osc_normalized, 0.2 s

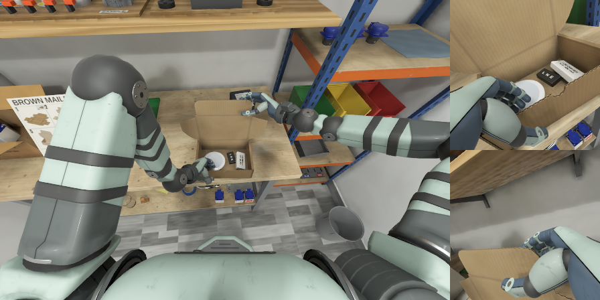R 556 -65 1172, 2 95 -31, 99 3 14, 46, tips 13 10 105, 17 68 105, 3 69 105, -10 69 102. L 408 51 961, 0 -48 -88, -100 -1 0, 43, tips 13 -12 105, 18 -67 105, 3 -67 105, -11 -68 102. Base. Head 0 56. Camera 126 -2 1544, 56 0 -83, 0 -100 0

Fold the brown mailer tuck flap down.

[0.005, 0.049, -0.014, 0.000, 0.000, 0.000, -0.13, 0.000, 0.000, 0.000, 0.000, 0.000, 0.000, 0.000, 0.000, 0.000, 0.000, 0.000, 0.000, 0.002, -0.004, -0.008, 0.000, 0.000, 0.000, -0.08, 0.000, 0.000, 0.000, 0.000, 0.000, 0.000, 0.000, 0.000, 0.000, 0.000, 0.000, 0.000, 0.000, 0.000, 0.000, 0.000, 0.000]
